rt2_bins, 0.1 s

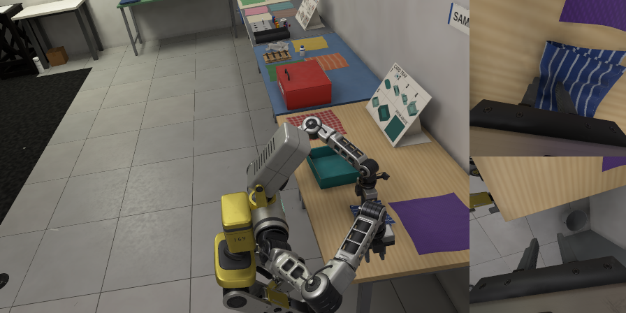R 366 -278 963, 9 0 -100, 100 -3 9, 36. L 473 89 814, 0 0 -100, 1 -100 0, 32. Base. Camera 12 -1025 2006, -4 80 -59, 99 -7 -15

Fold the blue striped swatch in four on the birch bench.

0 128 128 128 128 128 128 171 128 127 128 128 128 128 190 128 128 128
